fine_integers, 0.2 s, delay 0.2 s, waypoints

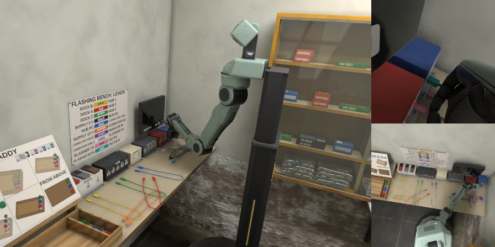R 590 -412 36, 27 -2 -96, -7 -100 0, 0, tips 21 45 129, 25 65 131, 8 54 76, -14 52 68. Base. Camera -182 1369 817, 33 -89 -31, -93 -37 7
59043,-41213,3553,31049,-1080,4264,0,2120,4518,12892,2473,6488,13147,846,5429,7641,-1369,5170,6759,0,0,0

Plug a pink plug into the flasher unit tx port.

59258,-41193,3482,31058,-1055,4238,872,2216,3736,12891,2365,7724,13106,846,5429,8341,-1369,5070,7359,5,0,1
